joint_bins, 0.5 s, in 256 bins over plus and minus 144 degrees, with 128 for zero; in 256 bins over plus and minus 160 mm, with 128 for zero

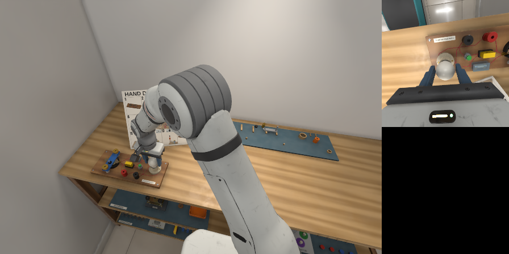R joints -53 37 103 0 40 -125, 384 430 81, 0 0 -100, 3 100 0, 51. Torso joints 556. Base. Camera 3 169 730, 69 16 -71, 23 -97 0

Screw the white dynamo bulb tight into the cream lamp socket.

128 128 128 128 128 96 118 128 128 128 128
